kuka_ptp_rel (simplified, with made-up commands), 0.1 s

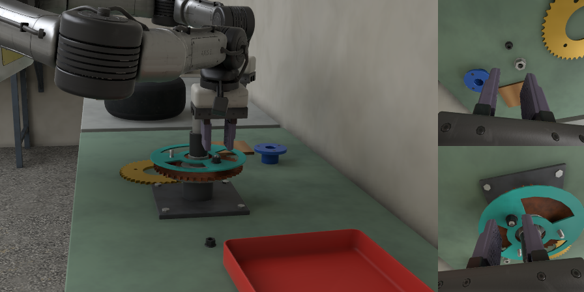R joints 79 46 -87 109 83 -85 -34, 490 -194 136, -1 7 -100, -99 -13 0, 30. L joints 86 22 -91 92 86 -87 -41, 534 45 161, 0 0 -100, -92 38 0, 30. Torso joints 372. Base. Camera 419 -1238 418, 7 96 -27, 100 -6 3

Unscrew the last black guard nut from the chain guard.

R: PTP_REL {A1 -0.04, A2 -0.14, A3 -1.38, A4 -0.31, A5 -0.51, A6 1.33, A7 0.42}
